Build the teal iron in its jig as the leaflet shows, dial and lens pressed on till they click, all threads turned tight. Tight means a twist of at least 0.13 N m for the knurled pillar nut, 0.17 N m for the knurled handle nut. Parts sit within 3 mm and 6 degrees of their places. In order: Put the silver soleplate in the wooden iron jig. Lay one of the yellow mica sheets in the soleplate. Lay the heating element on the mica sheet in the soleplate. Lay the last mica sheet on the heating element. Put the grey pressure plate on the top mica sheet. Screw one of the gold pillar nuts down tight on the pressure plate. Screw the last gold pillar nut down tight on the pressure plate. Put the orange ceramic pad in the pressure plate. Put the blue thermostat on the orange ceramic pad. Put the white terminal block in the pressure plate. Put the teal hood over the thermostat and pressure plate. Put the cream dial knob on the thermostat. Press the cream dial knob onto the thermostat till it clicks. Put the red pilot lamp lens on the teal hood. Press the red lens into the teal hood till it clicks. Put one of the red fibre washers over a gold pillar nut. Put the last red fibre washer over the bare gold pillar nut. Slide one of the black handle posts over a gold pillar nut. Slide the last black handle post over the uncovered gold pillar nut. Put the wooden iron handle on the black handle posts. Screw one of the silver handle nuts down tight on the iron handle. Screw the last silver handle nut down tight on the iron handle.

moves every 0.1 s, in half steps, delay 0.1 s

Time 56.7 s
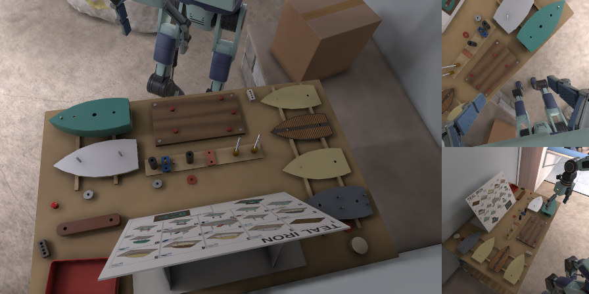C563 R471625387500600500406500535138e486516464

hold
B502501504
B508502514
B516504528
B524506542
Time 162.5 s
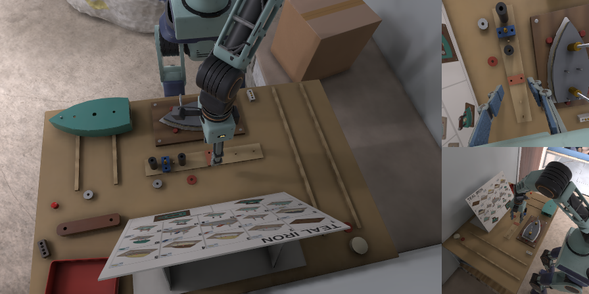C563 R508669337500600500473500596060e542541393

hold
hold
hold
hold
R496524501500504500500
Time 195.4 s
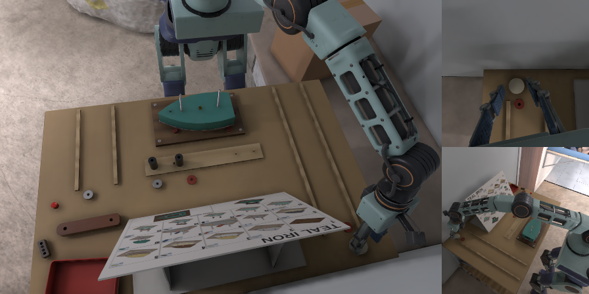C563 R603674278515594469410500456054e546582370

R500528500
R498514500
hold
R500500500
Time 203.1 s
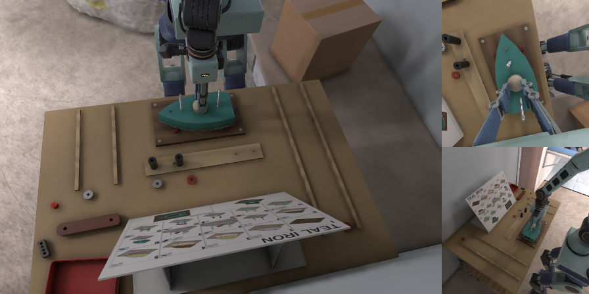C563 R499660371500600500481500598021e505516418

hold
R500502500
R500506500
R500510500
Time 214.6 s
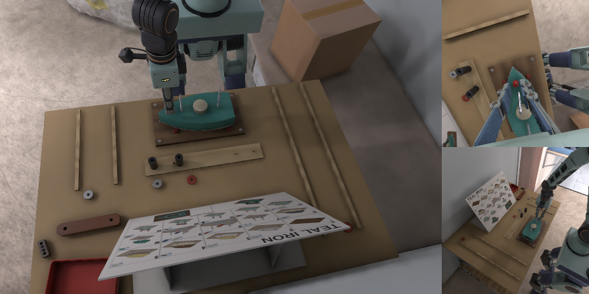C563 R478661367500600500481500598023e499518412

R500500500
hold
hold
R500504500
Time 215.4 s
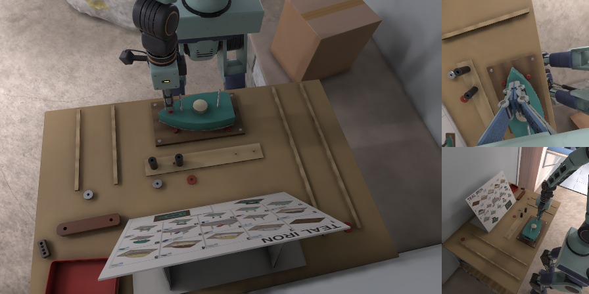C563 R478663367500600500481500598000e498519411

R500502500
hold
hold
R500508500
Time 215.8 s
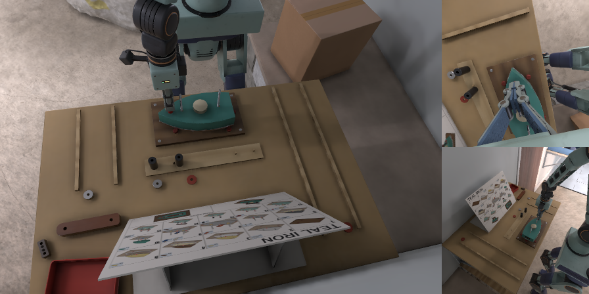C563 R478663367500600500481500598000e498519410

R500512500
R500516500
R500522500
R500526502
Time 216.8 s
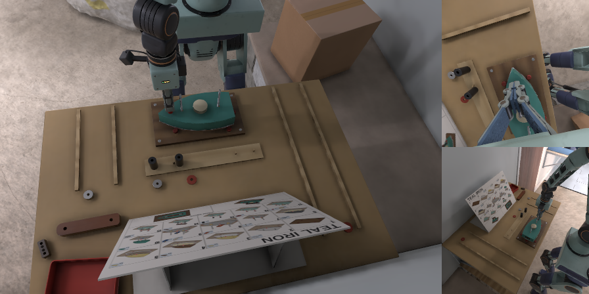C563 R477663367500600499481501598000e498519409

R500446500
R502426502500498500500
R515416493498488500500
R529410482498476498500
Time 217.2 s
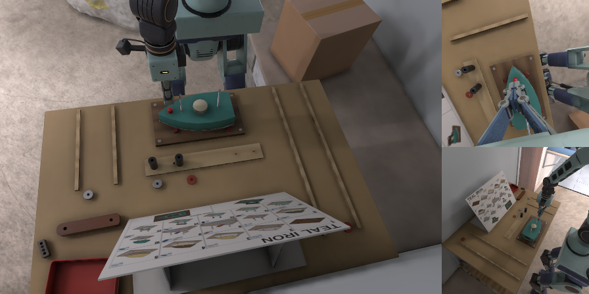C563 R478653367500600500480500598000e500516419

R554422473498472498500
R574440463498470500500
R587462454496470501500
R592476451496470499539
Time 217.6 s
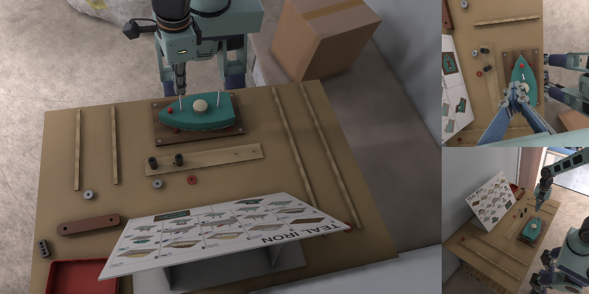C563 R488636362500600497462503592000e501513432

R592490451496472499500
R594498449496472499500
R594504449496470499500
R592508449496470501500
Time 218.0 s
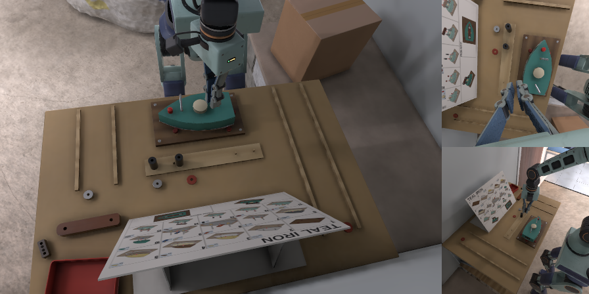C563 R509633351501600494442505581015e505514427

R594512449496472501500
R592516449496472499500
R590520449494470499500
R589522447494470501500
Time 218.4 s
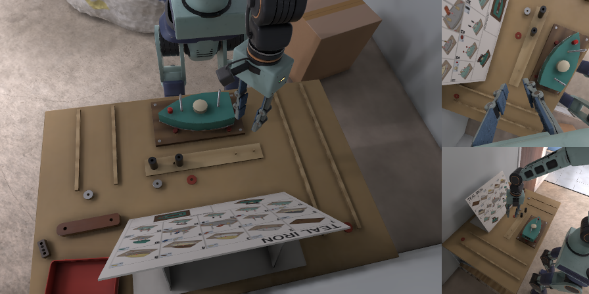C563 R530635340501600492426506566039e511517416

R589524445494472501500
R589526445494472501500
R585528446494472501500
R587532446494470501500
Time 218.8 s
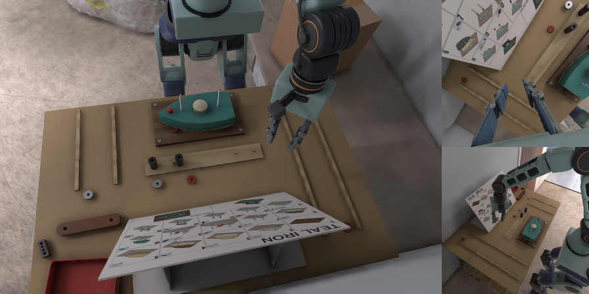C563 R549641328501599489413506548039e520524404

R585534444494470501500
R583534445492470502500
R578536443492472502500
R578538443494472501500
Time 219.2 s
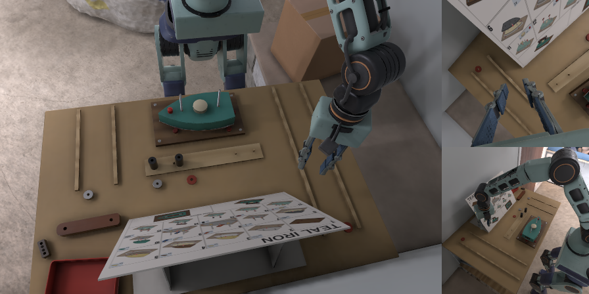C563 R569648316502599486404506527039e530535392

R578542440495472503500
R573544438493472504500
R569548437493472504500
R564552434493472504500
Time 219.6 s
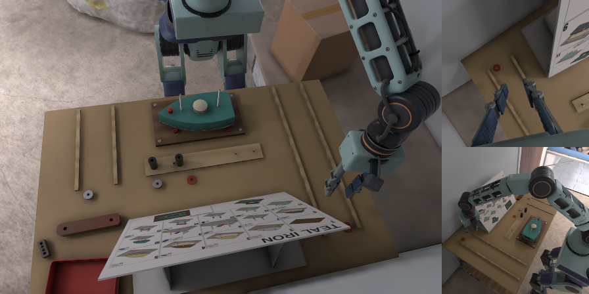C563 R586657303503599484400503505039e540552381

R554558432495472503500
R540556435494472501500
R520540457494482501500
R503520483
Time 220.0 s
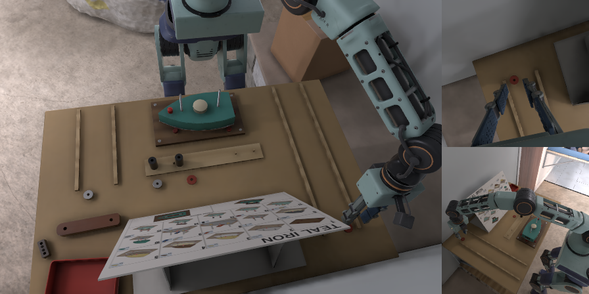C563 R598669289503598481401500484039e548577372

hold
hold
hold
R500500500
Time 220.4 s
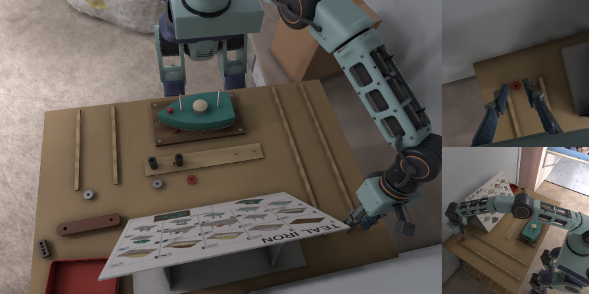C563 R599671287504598480402500481039e548581372

R500504500
R500524502
R501544504
R500544502
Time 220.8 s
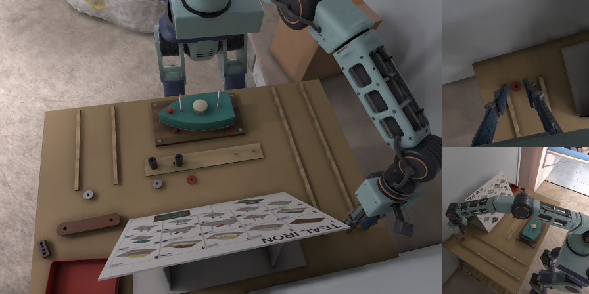C563 R599673288504598479402500481039e548581371

R502530500
R498522498
hold
hold
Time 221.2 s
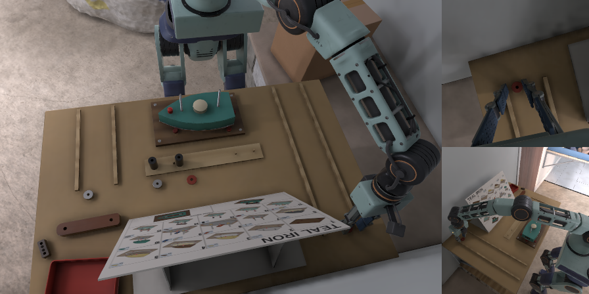C563 R600678288505598479402501481039e549584371

R496520499500502502479
hold
hold
hold
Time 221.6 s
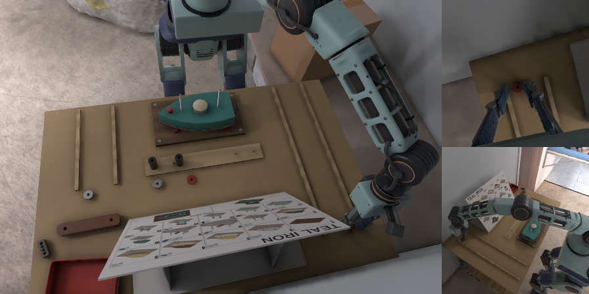C563 R600678288506598480402502481034e548584371

hold
hold
R498504500
R498480500
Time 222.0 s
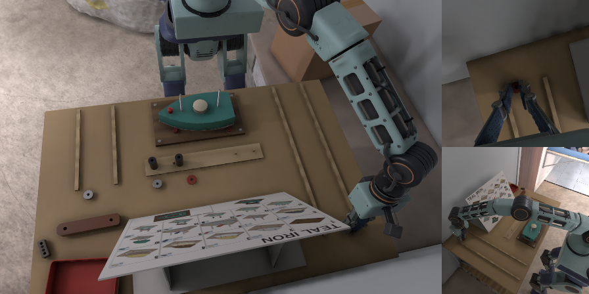C563 R599680288505598479402501482018e548584371

R497450505500502502500
R484430534502516500500
R467434568504530499500
R451442581506536499500e475378546
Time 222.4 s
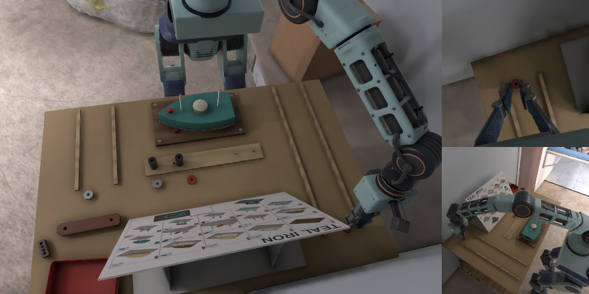C563 R598671291503598480401501487018e548574373

R443448581506536499500e471392549
R436452578506538501500e472406553
R434456577506538501500
R431460575504538501500
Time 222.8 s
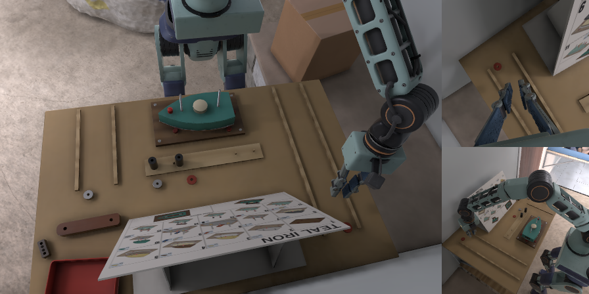C563 R585659308499598482401502514018e541549385

R428460576504538501500
R425462574504538501500
R424466570505536503500
R423466573505536503500
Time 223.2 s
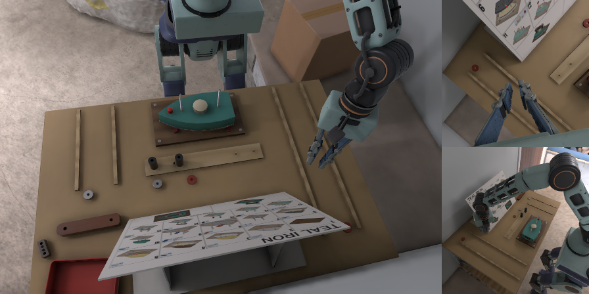C563 R569650325495599484409502542018e534533398

R423468573504538501500
R420470571502538502500
R420472569503538504500
R420474569503538504500
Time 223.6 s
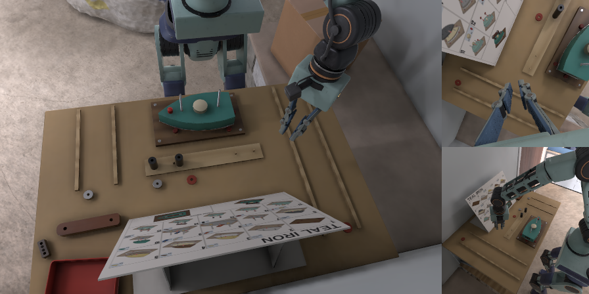C563 R552643340491599488424502565018e526522412

R416476570501538504500
R418478570501536504500
R416482570501538506500
R414490568501538506500
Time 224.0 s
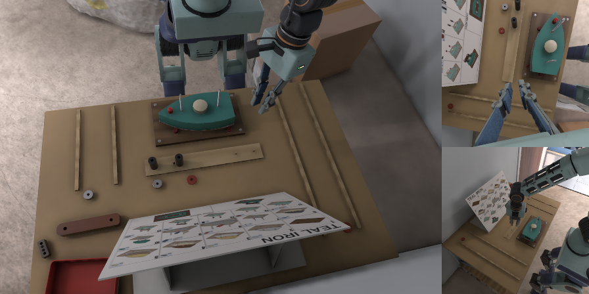C563 R534638356487599491446501584018e515515426

R415498566499538504500
R426518558499536504500
R438536547499534504500
R466532525501522504500
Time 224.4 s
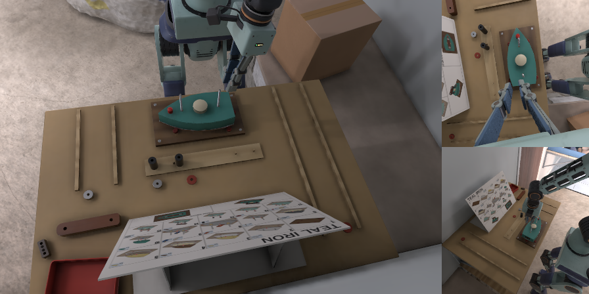C563 R516638370483598494472501596018e506512437

R487518509
hold
hold
R502500500
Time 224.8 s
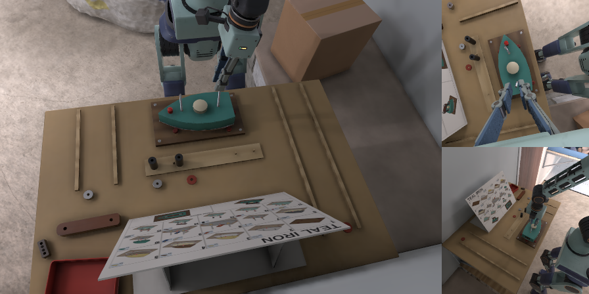C563 R511643374480598496481501598018e506512436

hold
hold
hold
R523478481498492500521
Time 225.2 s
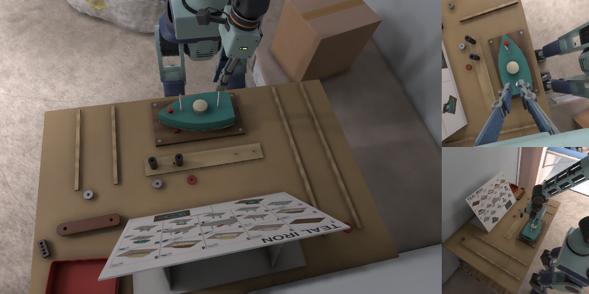C563 R511643374480598496481500598018e506512436

R549460460498482500500
R571470445498480502500
R581490435498480502500
R586504430498480500500
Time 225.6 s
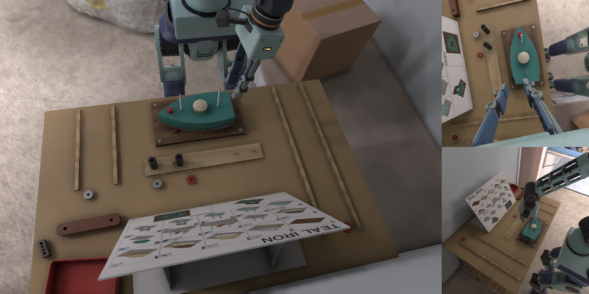C563 R523637365480598492470501595040e509513434

R586512430498480500500
R586518430496480501500
R583520428496480501500
R582520429496480501500
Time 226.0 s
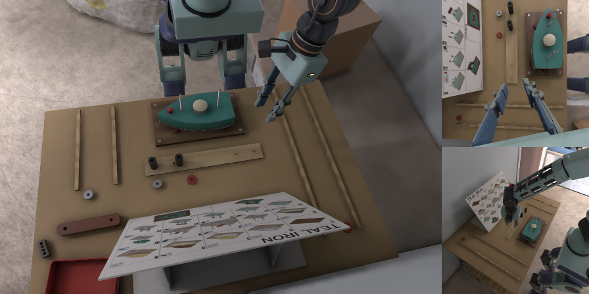C563 R542640349480597488455502590039e522518421

R582524429496478501500
R582528429496478501500
R577528427496480501500
R577530425496480501500
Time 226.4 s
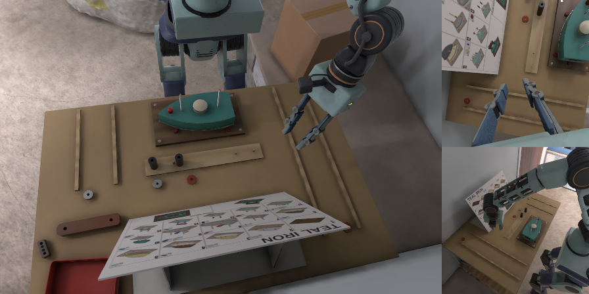C563 R560645334480597484442502581039e534527408

R577532425494480501500
R573534426495480503500
R574536424496480503500
R572540422496480503500
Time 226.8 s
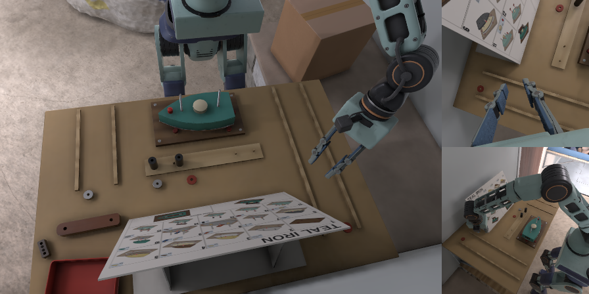C563 R577652318481596479430502572039e545540397

R568542421495480503500
R561544420495480503500
R557546419495480503500
R546548423496482503500
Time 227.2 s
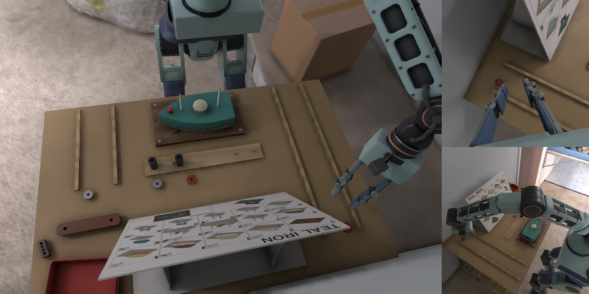C563 R592662301481595475421500561039e555561385

R535546430496482503500
R518536447496486501500
R507522476
R503510493
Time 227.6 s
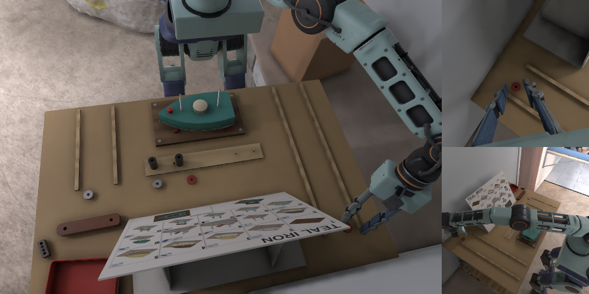C563 R598671288482594471414499552039e558588377

hold
hold
hold
hold
